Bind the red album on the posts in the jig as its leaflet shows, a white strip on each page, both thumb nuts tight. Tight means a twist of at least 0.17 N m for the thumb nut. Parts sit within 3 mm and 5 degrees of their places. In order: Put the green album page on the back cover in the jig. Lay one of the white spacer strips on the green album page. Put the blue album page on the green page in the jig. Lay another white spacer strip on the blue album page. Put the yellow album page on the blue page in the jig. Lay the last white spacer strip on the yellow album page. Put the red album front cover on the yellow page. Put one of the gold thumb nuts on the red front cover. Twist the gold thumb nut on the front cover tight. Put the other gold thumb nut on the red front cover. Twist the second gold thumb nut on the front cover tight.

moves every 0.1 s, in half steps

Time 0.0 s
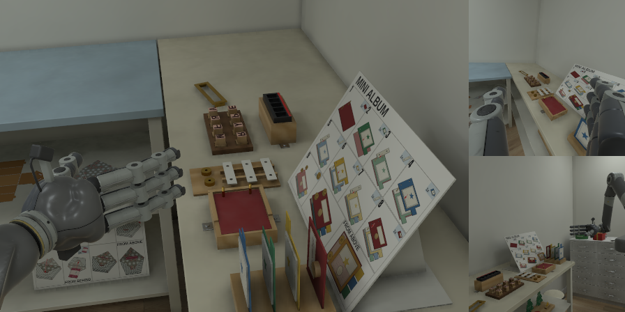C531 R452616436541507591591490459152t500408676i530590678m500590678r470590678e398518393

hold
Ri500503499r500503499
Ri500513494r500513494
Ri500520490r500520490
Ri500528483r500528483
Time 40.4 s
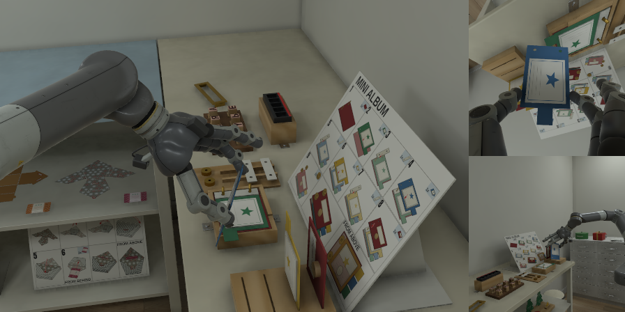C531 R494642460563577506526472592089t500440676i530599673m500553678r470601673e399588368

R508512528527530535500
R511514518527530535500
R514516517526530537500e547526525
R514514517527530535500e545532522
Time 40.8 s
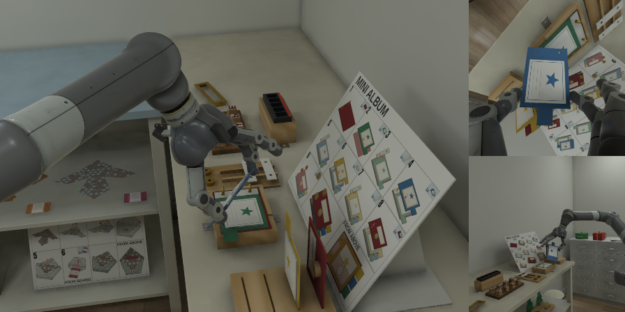C531 R496645464541590511555465576089t500440676i530599673m500553678r470601674e410592375

R512516514525530535500e540532519
R512518514525530535500
R512520514527530535500
R511524512527530535500
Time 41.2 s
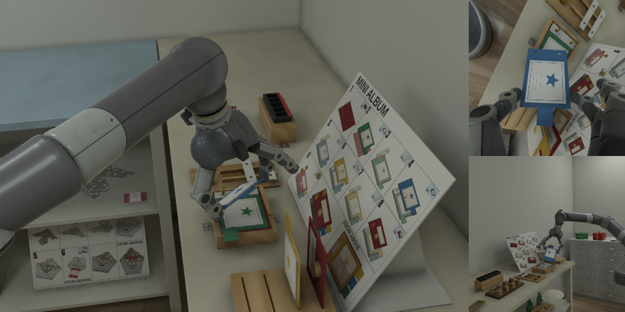C531 R498650468520595522579471554089t500440676i530599673m500553678r470601674e418599379

R512528510527530535500
R512532510527530535500e530556503
R510534509525530533500e528562498
R510534509523528532500
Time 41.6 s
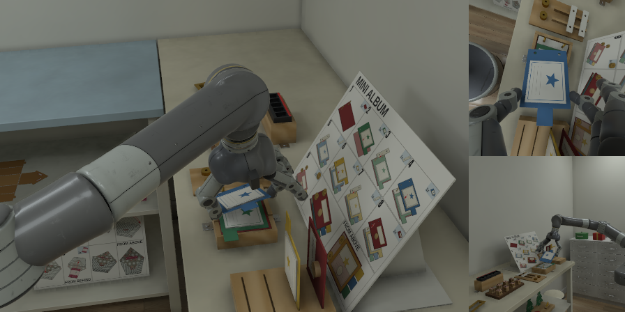C531 R500657470502592538595486529089t500440676i530599673m500553678r470601674e425610380

R508530509522524530500
R506526506520522525500
R503516503514516515500
R502506501506506506500
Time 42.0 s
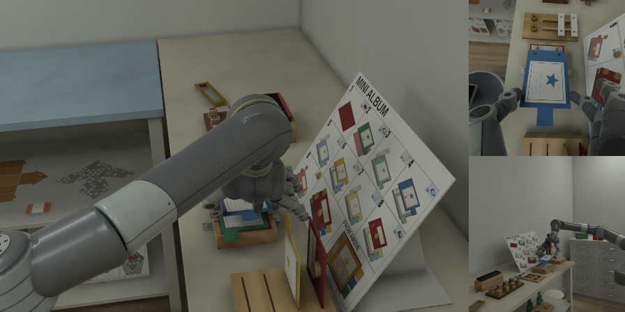C531 R501661472494586550599499514089t500440676i530599673m500553678r470601674e427620379

hold
hold
R498500499
R498502506
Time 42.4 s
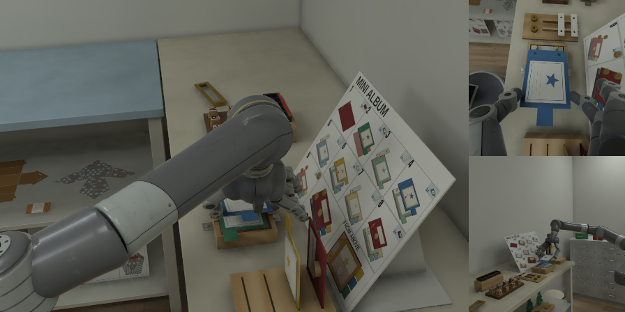C531 R501661472493586550599499515089t500440676i530599673m500553678r470601674e428620379

R498506518
R497508529
R496504528
R495502524e511510512
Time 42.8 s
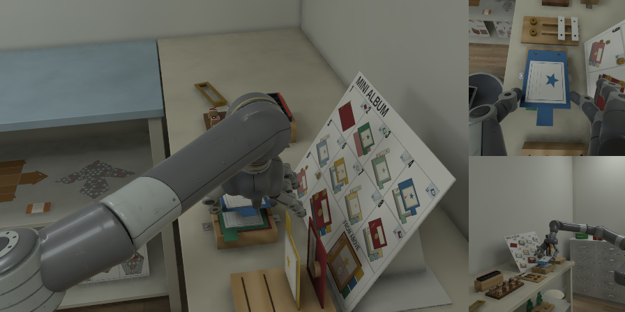C531 R500663477493587550599499515089t500440676i530599673m500553678r470601674e429620381

R497502518e508508509
R498506512e506506506
R498504506e505506504
R499506504e502504501
